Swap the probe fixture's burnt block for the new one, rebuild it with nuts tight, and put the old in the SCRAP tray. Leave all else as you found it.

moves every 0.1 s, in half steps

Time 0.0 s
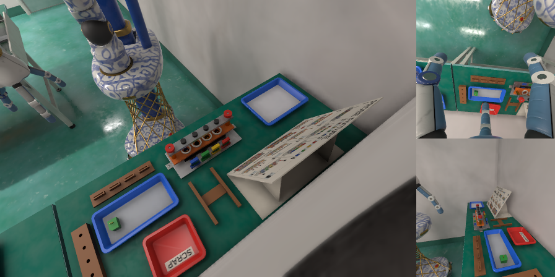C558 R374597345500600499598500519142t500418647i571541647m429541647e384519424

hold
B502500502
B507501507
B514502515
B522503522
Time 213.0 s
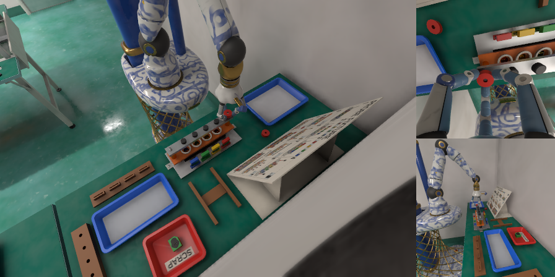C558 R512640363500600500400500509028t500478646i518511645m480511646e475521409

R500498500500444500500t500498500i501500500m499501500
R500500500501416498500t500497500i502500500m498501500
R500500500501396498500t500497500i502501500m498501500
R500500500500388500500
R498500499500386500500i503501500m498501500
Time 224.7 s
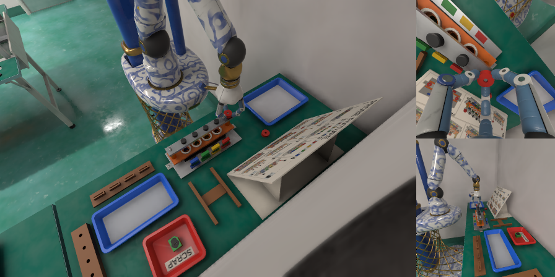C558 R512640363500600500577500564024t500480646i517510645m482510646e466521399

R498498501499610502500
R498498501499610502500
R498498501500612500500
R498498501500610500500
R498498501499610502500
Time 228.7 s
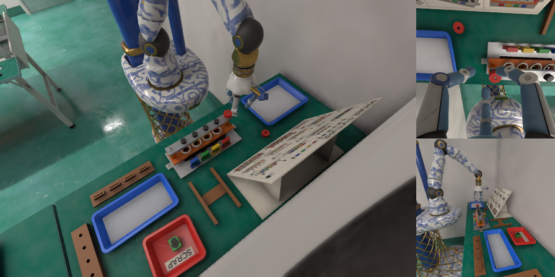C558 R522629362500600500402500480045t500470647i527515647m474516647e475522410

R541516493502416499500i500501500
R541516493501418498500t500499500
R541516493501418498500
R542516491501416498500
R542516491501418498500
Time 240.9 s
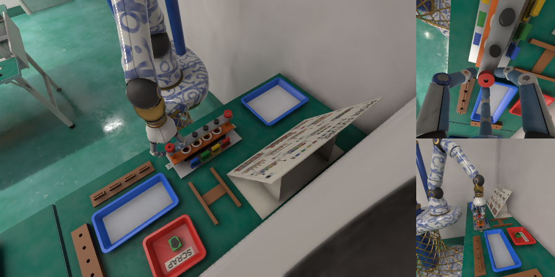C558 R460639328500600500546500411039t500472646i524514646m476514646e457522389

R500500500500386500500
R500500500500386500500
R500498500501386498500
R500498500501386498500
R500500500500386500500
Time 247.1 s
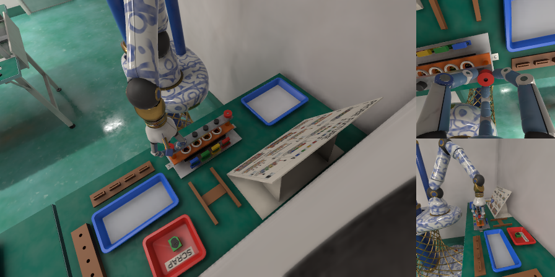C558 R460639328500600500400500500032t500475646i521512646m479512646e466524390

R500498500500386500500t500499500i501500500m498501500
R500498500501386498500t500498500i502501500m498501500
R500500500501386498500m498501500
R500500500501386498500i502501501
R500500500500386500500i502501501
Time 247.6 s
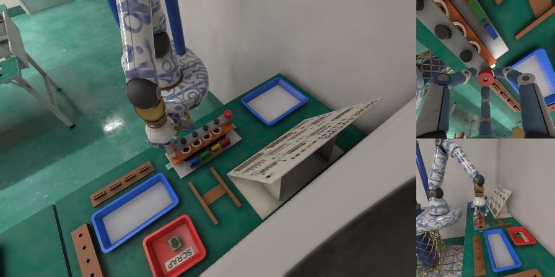C558 R460639328500600500452500412037t500473646i523513646m477513646e460523389

R500500500500386500500m499501501
R500500500501386498500t500499500
R500500500501386498500
R498500499500386500500
R500500500500386500500
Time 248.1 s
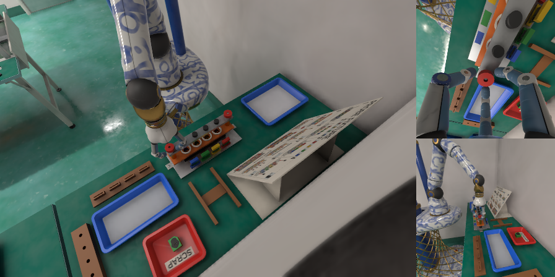C558 R460639328500600500555500417040t500472646i524514647m475514647e455522388

R500500500501386498500
R500500500501386498500
R500498500500386500500
R500498500500386500500
R500500500501386498500
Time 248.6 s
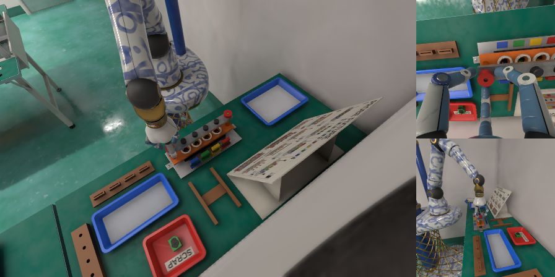C558 R460639328500600500600500509040t500472646i524514647m475514647e452522388

R500500500501386498500
R500500500499386498500
R500500500498386499500e494500500
R499500502500386500500
R501500502500392500500
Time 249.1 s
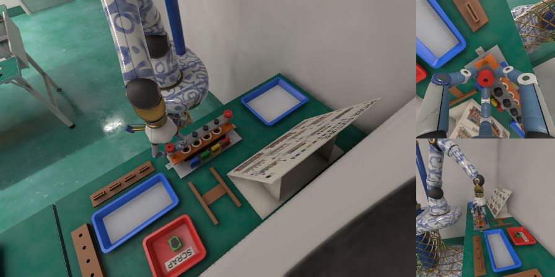C558 R460639328500600500538500592040t500472646i524514647m475514647e449522387

R500500500501434498500
hold
R500500500500498500500
hold
Rt500502500i498499500m503498499
Rt500507500i493496500m508495499
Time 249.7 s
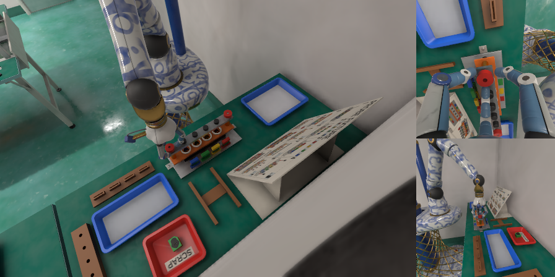C558 R460639328500600500510500599039t500472646i524514647m476514647e447522387

Rt500511501i490494500m511494500
Rt500511500i490494500m510495500
Rt500500499i499499498m502499498
Rt500503497i494497496m506496495
Rt500507495i489494493m511493492
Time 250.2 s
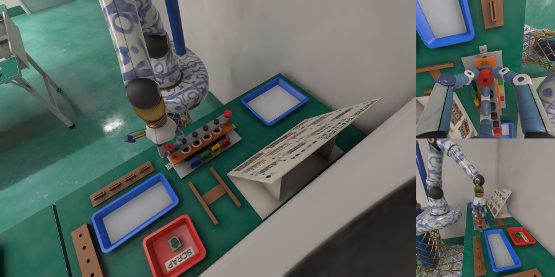C558 R460639328500600500510500599027t500478647i518510646m481511647e447522387

Rt500509495m512492493
R500498500500508500500i489494494
R498498499500546500500t500505498i494496497m507495497
R498496499500588500500
R500496500499606502500i493496497m508494496
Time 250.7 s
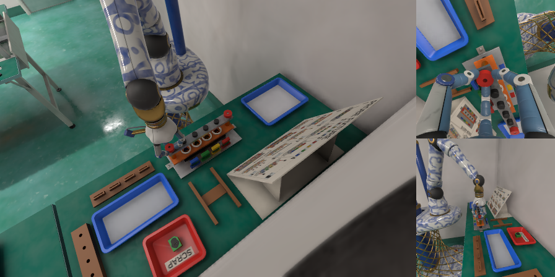C558 R460639328500600500543500590026t500478646i517510646m482511646e449522387

R500498500499610502500t500507497i492495496m509493495
R498498499499610502500t500508497i490494495m511492494
R498498499500610500500
R498498499500612500500
R498498499502612501500
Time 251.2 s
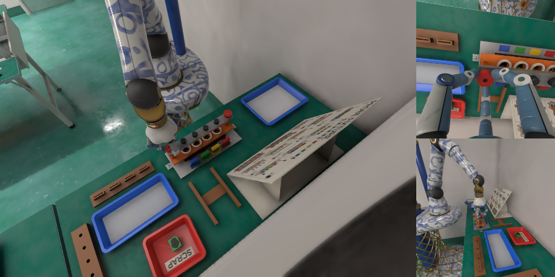C558 R460639328500600499600500509026t500479646i517510646m482511646e452522388

R498498501502610501500m511491494
R498498501501610502500
R498498501499612502500
R498498501499612502500
R499498502500610500500
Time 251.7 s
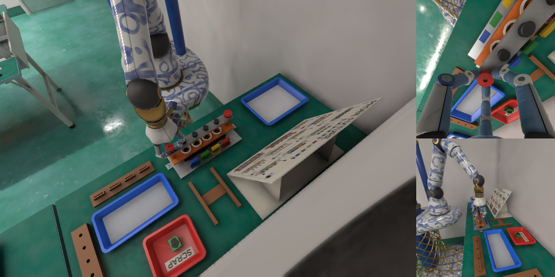C558 R460639328500600500557500418026t500479646i518510646m482511646e456522388

R499498502502610501500
R499498502502612501500
R499498502499610502500t500508496i489494494m510490494
R499498504499610502500
R499498502500610500500
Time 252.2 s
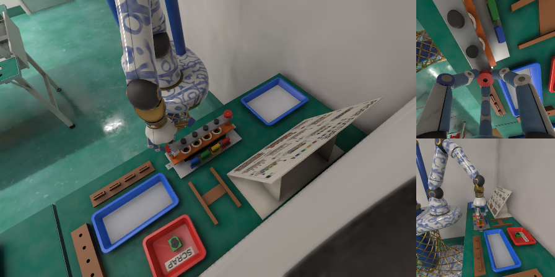C558 R460639328500600500458500409026t500479646i518510646m482511646e460523389

R499498502500612500500
R501498502500610500500
R501498502502610501500e527504506
R501498502502610501500
R501498502499610502500
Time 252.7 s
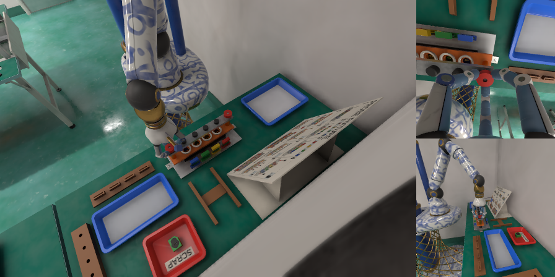C558 R460640328500600500400500490025t500479645i517510645m482510646e466524389

R501498502499610502500
R502498501499610502500
R502498501500604500500
R502498501500566500500i490494495m510491494
hold
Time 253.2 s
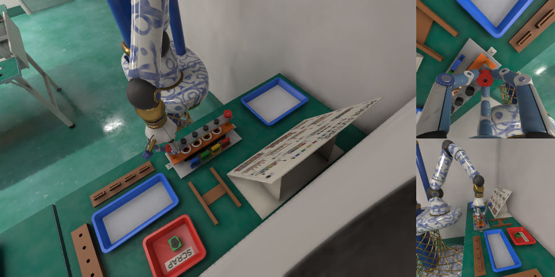C558 R460640328500600500431500572025t500478645i517510645m482510646e472526390

hold
hold
R500496500t500504499i495497498m505495498
R500494500500494500500t500500501i499500500m501500500
R502496501500472500500t500499500i501500500m499500500
R502498501500444500500t500499499i501501499m499501499
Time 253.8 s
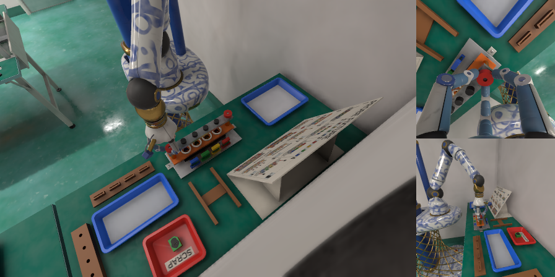C558 R460639328500600500426500567028t500477646i518512646m481511646e472525390

R500498500500416500500t500498499i502500499m498501499
R500498500501396498500t500497500m497502500
R500500500501386498500i502500500
R498500499500386500500t500499500i501500500
R500500500500386500500t500501500
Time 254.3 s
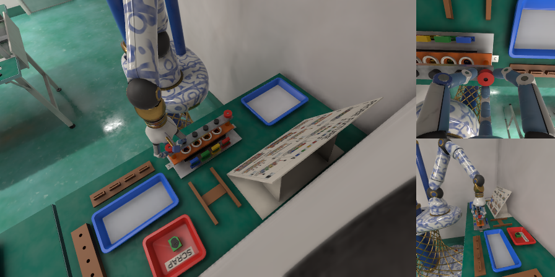C558 R460639328500600500402500479034t500474646i521512646m478512646e465524390

R500500500501386498500t500501500
R500500500501386498500t500499500i502501500m498501500
R500500500501386498500t500498501i502502501m498501501
R500498500501386498500t500498501i502502501m498501501
R498498499500386500500i502501501
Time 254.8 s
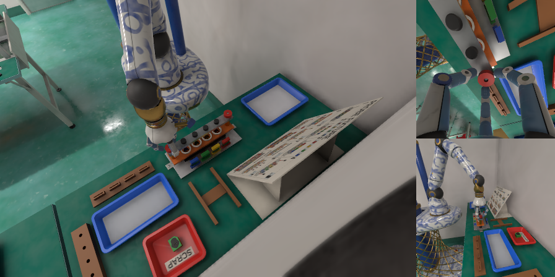C558 R460639328500600500473500404038t500473646i523513646m476513646e459523389

R500500500500386500500t500499500m499501500
R500500500501386498500
R500500500501386498500
R500500500501386498500
R500500500500386500500
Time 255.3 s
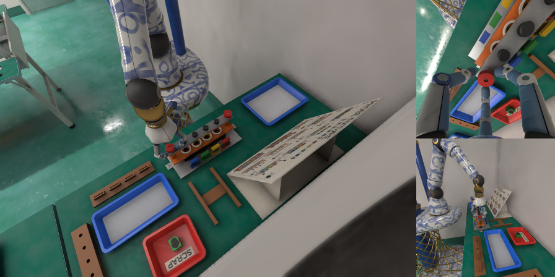C558 R460639328500600500572500430040t500472646i524514647m476514647e455522388

R500500500500386500500
R500500500501386498500
R500500500501386498500
R500500500498386499500
R500498500498386499500
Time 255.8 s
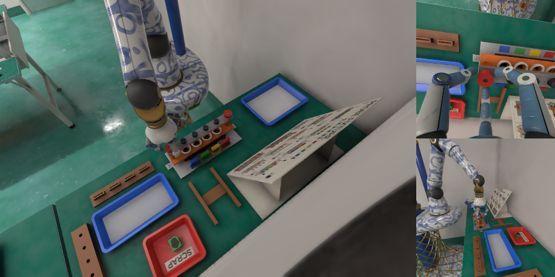C558 R460639328500600500595500531040t500472646i524514647m476514647e451522388

R500498500501386498500
R500500500501386498500
R500500500500386500500
R500500500500394500500
R500500500500434500500
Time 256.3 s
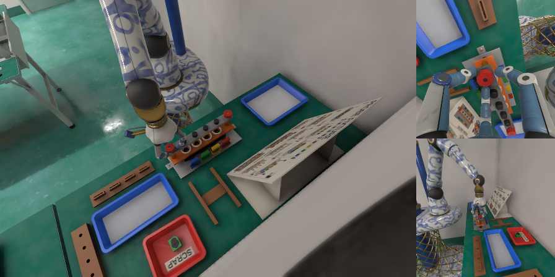C558 R460639328500600500520500598040t500472646i524514647m476514647e447522387

hold
hold
hold
Rt500505500i495497500m505497500
Rt500511500i490495500m510495500
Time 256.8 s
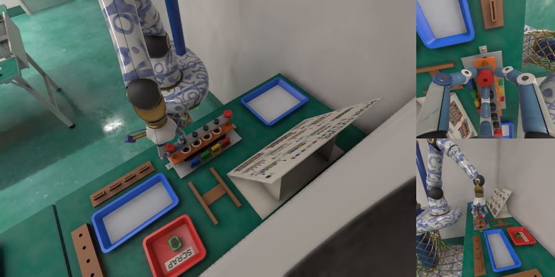C558 R460639328499600500510500599035t500475646i522512647m478513647e447522387

Rt500512500i489494500m510494500
Rt500501499i498499499m502499499
Rt500503497i496497496m505497496
Rt500507496i491494494m510494494
Rt500510495i488493493m513492493
hold
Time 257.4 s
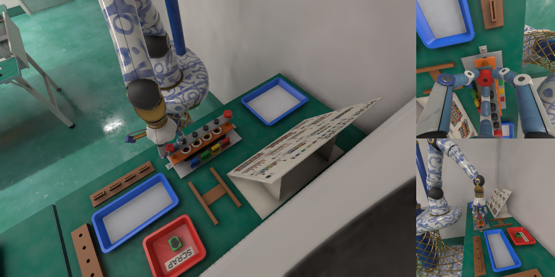C558 R460639328499600500511500599026t500479646i518510646m482511646e447522387

R498498499500524500500t500509496m511493494
R498498499500568500500
R500498500500600500500
R500498500500610500500i489493495
R500498500499610502500
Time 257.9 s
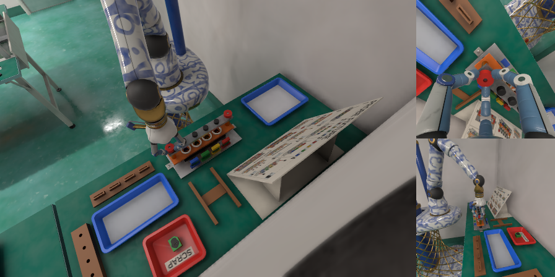C558 R460640328500600500569500573026t500479646i517510646m482511646e449522387

R500498500499610502500
R500498500500612500500
R499498502502612501500
R499498502502610501500m510491494
R500498500499610502500
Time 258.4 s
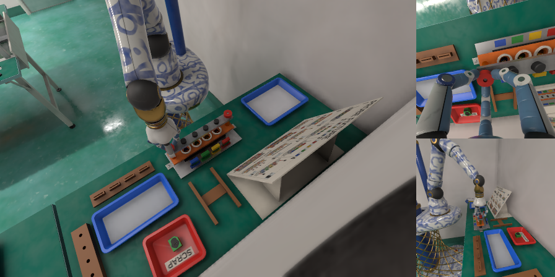C558 R460640328500600500597500477026t500479646i517510646m482511646e453522388

R499498502499610502500e522500504
R499498502500610500500
R499498502500610500500
R499498502502610501500
R499498502502610501500
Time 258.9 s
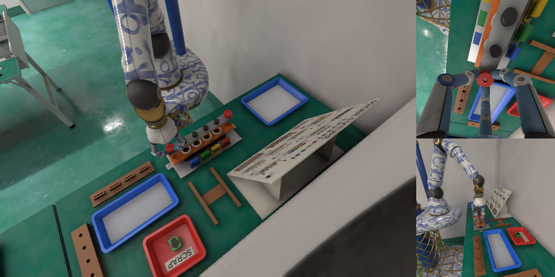C558 R460640328500600500529500404026t500479646i517510646m481511646e457523388

R499498502499610502500
R499498502499612502500
R501498502500610500500
R501498502500610500500
R501498502502612501500
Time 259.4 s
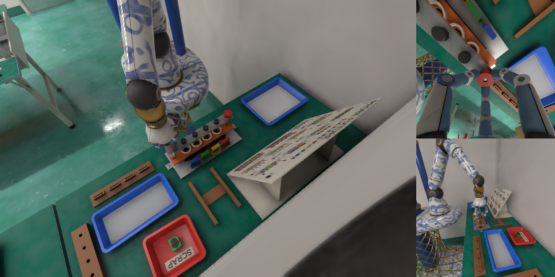C558 R460640328500600500432500427026t500479646i517510646m481511646e462523389

R501498502501610502500
R502498501499610502500
R502498501500610500500
R502498501500610500500
R502498501499612502500
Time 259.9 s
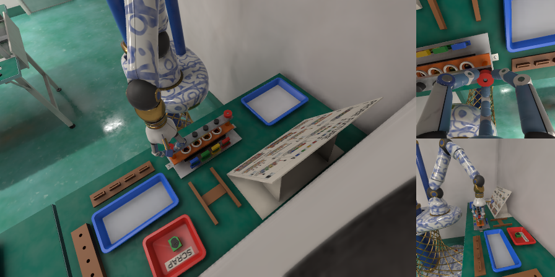C558 R460640328500600500402500522026t500479646i517510646m481511646e468524389

R502498501499610502500
R502498501500586500500e530510503
R502498501500542500500
hold
hold
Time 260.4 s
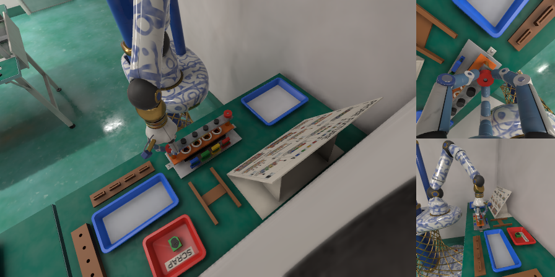C558 R460640328500600500432500574026t500479646i517510646m482511646e473526390

Rt500507497i492494495m508494496
R502496499500494500500t500502499i497498499m503498499
R502496501500470500500t500499500i501500500m499500500
R502496501501442498500t500498500i501500500m499500500
R500498500501416498500t500498500i501500500m498501500
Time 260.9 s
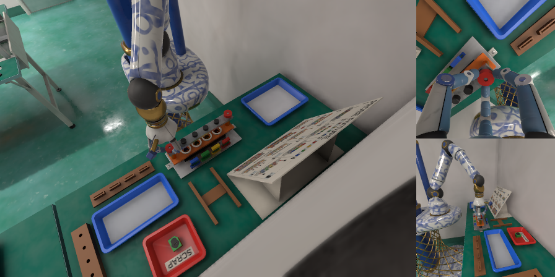C558 R460639328500600500418500557029t500478646i519512647m481511646e471525390

R500500500500396500500t500497500i501499499m498502500
R500500500500388500500t500497500i502500499m498502500
R500500500501386498500t500498500
R498500499501386498500
R500500500501384498500m499500500
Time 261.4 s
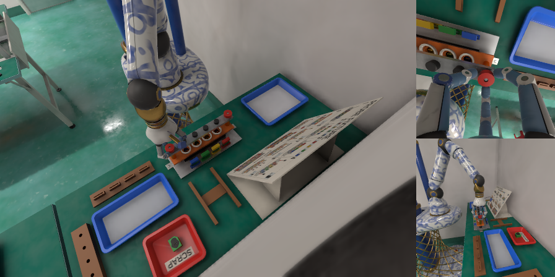C558 R460639328500600500409500458035t500474646i522513646m478513646e464523389

R500500500500386500500t500499500i502501500m499500500
R500500500500386500500i502501501m498501501
R500498500501386498500t500498501
R498498499501386498500
R500500500501386498500
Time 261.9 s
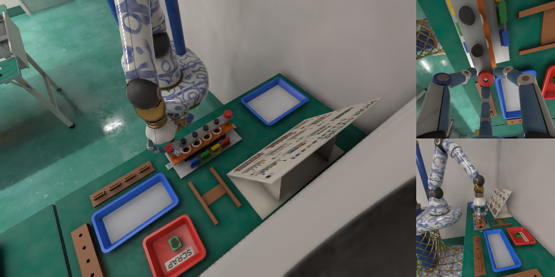C558 R460639328500600500494500400039t500472646i524514647m477514647e459523389

R500500500500386500500
R500500500500386500500m499500500
R500500500501386498500
R500500500501386498500
R500500500500386500500
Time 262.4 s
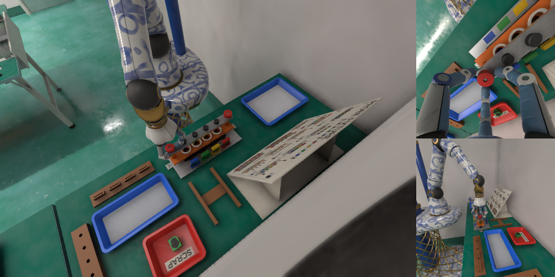C558 R460639328500600500585500447039t500472647i524514647m476514647e454522388

R500500500500386500500
R500500500501386498500
R498500499501386498500
R500500500498386499500
R500498500498386499500
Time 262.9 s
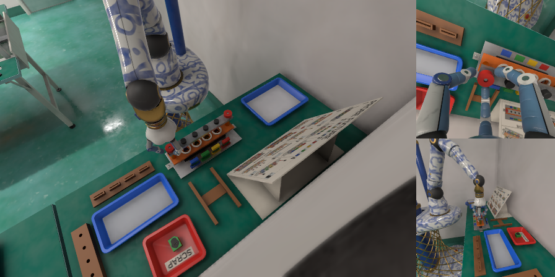C558 R460640328500600500587500550040t500472647i524514647m476514647e450522387

R499498502501386498500
R499500502501386498500
R498500499500394500500
R500500500500434500500
R500500500
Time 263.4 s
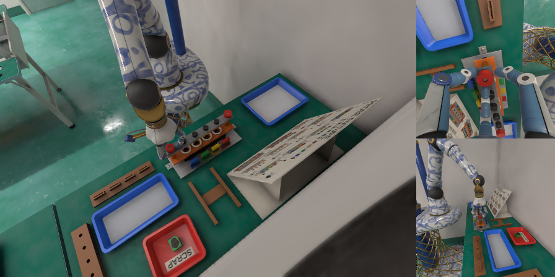C558 R460640328500600500511500599040t500472647i524514647m476514647e447522387

hold
R500500500500500500500
hold
Rt500503500i497498500m503499500
Rt500509500i492496500m508496500
Rt500512500i489494500m511494500
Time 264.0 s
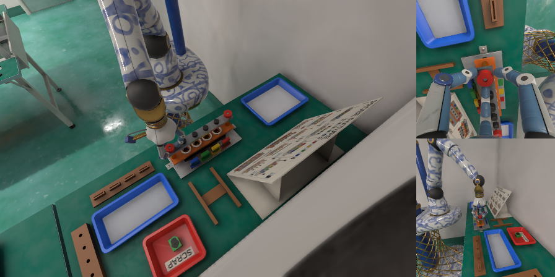C558 R460640328500600500510500600033t500475647i521512647m478513647e447522386

Rt500503499i497498499m503498499
Rt500507496i491495495m510494495
Rt500514492i483490488m518489488
R500500500500508500500i484491490m517490490
R500498500500546500500t500512494i485491492m516491491
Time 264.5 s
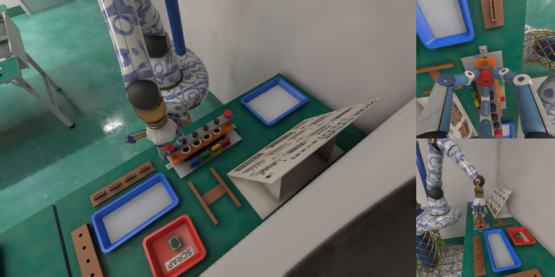C558 R460640328500600500512500599025t500479646i517510646m482510646e447523386

R498498499500588500500
R498498499499608502500t500513494i484491491m516491491
R499496502499610502500t500515493i481489489m519489489
R499498502500610500500t500516492i479488487m521487487
R499498502500610500500t500517492i478488487m522487487
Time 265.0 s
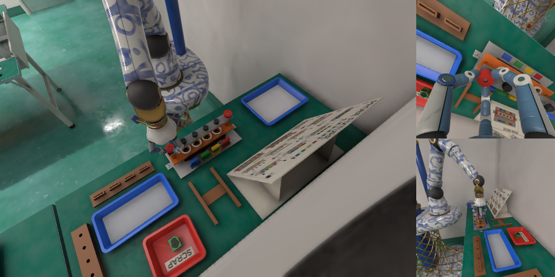C558 R460640328500600500587500549025t500479646i517510646m482510646e450522387

R498496501501610502500
R499496502502610501500
R499498502500610500500
R499498502499610502500
R499496502501612502500e522500504
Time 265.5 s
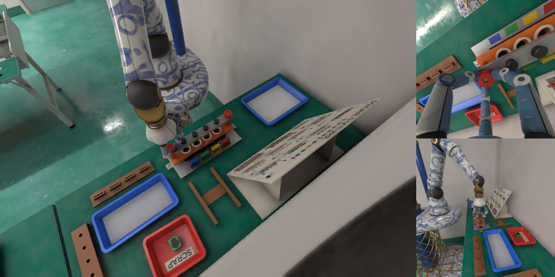C558 R460640328500600500586500449024t500480646i517510646m482510646e454522388

R500496500502610501500
R500498500500610500500
R499498502499610502500
R499496502499610502500
R500496500500610500500
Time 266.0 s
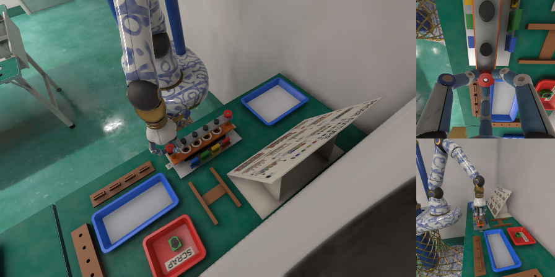C558 R460640328500600500499500400024t500480646i517510646m483510646e459523388

R500498500500610500500
R500498500500610500500
R500496500499610502500
R500496500499610502500
R500498500500610500500
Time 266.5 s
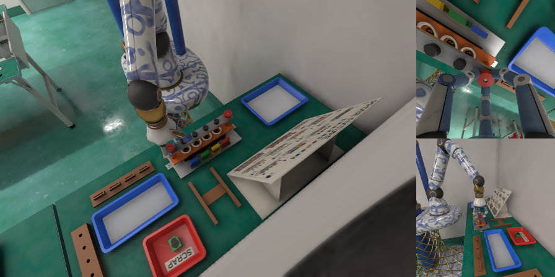C558 R460640328500600500413500450024t500480646i518510646m483510646e464523389

R500498500500612500500
R500496500499610502500
R500496500499610502500t500512495i483493492m513490492
R500498500500612500500t500514494i481492490m514488491e534510504
R499498498500610500500t500516492i477493488m515485489
